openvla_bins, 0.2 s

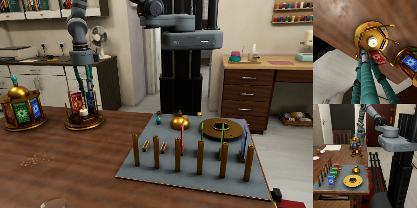R -319 -51 974, 4 92 38, -38 36 -85, 31. Base. Camera 430, -4 -93 -37

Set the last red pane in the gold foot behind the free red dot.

127 113 123 128 132 130 67 128 128 128
